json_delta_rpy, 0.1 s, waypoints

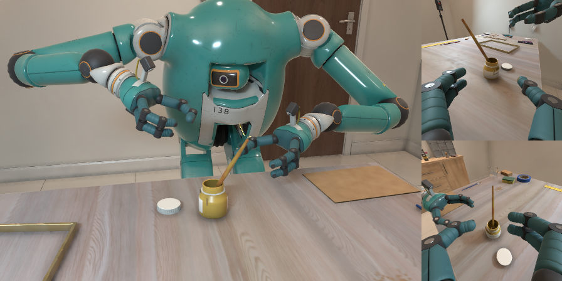R 497 -200 172, 60 69 -41, 75 -66 0, 50, tips 0 -34 131, 12 33 132, -12 33 132. L 486 -45 83, 45 -87 -22, -89 -46 0, 90, tips 0 54 145, 12 -53 147, -12 -53 147. Camera 1206 -286 394, -92 18 -34, 19 98 0

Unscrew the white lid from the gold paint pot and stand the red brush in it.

{"done": true}
